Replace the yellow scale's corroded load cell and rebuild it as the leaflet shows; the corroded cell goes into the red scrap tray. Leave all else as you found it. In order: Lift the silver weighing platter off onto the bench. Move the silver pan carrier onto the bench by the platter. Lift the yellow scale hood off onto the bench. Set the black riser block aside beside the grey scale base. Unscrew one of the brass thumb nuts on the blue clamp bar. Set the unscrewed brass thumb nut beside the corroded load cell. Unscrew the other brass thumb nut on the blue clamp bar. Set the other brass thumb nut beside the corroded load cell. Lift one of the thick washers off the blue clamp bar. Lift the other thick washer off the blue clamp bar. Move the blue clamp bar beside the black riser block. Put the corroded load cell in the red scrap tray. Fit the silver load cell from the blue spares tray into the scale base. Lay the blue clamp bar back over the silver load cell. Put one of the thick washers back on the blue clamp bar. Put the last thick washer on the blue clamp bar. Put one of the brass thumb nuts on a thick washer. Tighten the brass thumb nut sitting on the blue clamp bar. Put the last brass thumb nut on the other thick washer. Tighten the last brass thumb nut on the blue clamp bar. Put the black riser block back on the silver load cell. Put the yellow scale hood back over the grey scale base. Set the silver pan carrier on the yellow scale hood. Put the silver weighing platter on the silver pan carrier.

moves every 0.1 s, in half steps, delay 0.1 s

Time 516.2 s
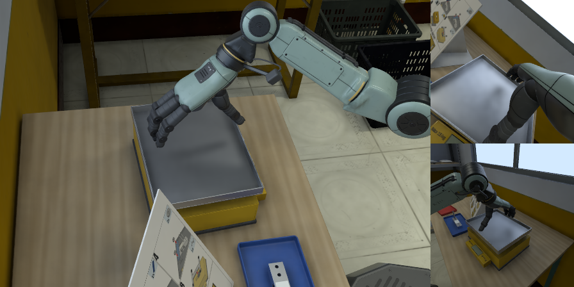C547 R508698439503600493408500461115t520465635i527646635m505647635r484648631e611667434

R492500457500494500500 B500500483
R492500459500492500500 B500500483
R494500458500492502500 B500500484
R494500460500494502500 B500500485
R494500460498494500500 B500500486
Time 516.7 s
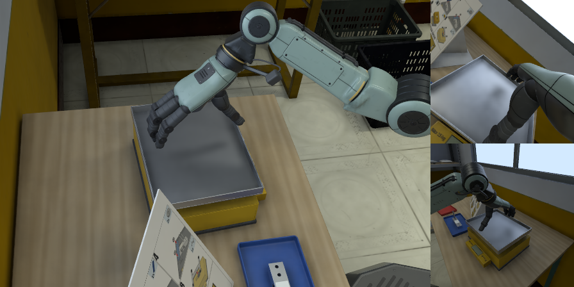C547 R508698438503600494408500460115t520465635i527646635m505647635r484648631e611667434

R493498463498494500500 B500500486
R493500465500494500500 B500500486
R494500468500494500500 B500500487
R494500468500494500500 B500500488
R494500468500496500500 B500500489
